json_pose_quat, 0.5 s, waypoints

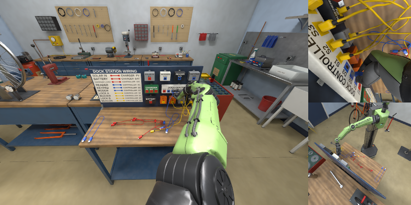R 342 -839 215, 93 -36 -9, -5 13 -99, 0, tips 13 38 123, 15 60 125, 7 45 62, -10 44 56. Base. Head -60 36. Camera 93 -73 664, 41 -70 -58, -86 -50 0
{"arm": {"position": [0.342, -0.839, 0.215], "rotation": [0.408, -0.389, 0.629, -0.535], "gripper": 0.000, "thumb": [0.013, 0.038, 0.123], "index": [0.015, 0.060, 0.125], "middle": [0.007, 0.045, 0.062], "ring": [-0.010, 0.044, 0.056]}, "base": [0.000, 0.000, 0.000], "head": [-1.044, 0.620]}

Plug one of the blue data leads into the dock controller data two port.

{"arm": {"position": [0.341, -0.841, 0.214], "rotation": [0.417, -0.375, 0.619, -0.550], "thumb": [0.021, 0.061, 0.112], "index": [0.021, 0.033, 0.112], "middle": [0.006, 0.045, 0.062], "ring": [-0.010, 0.044, 0.055]}, "base": [0.000, 0.000, 0.001]}
